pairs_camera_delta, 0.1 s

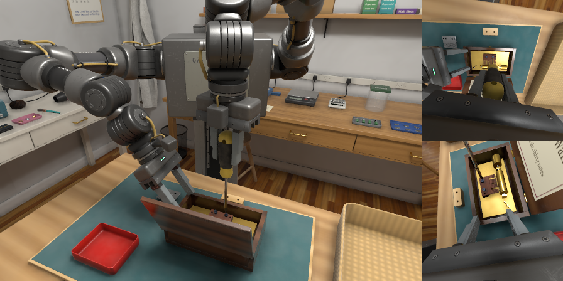R -68 137 613, 54 82 19, -37 43 -82, 59. L 31 29 518, 1 89 46, 84 25 -49, 33. Camera 488, -1 -88 -47

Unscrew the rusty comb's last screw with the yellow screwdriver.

R: position x=+0 y=+4 z=+2 rotation rx=+0.2 ry=-0.2 rz=+0.2 grip=+1 | L: position x=-1 y=+1 z=+1 rotation rx=+0.3 ry=+27.4 rz=+14.4 grip=-32
